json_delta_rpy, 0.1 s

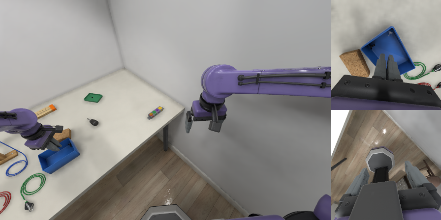R 392 -162 1037, 0 0 -100, 0 -100 0, 94. L 448 488 863, 0 0 -100, -100 7 0, 9. Base. Camera 129 -6 1443, 66 -5 -75, -8 -100 0

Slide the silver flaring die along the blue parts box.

{"left": {"position": {"x": -0.2, "y": -1.9, "z": -3.7}, "grip": 0.10}}
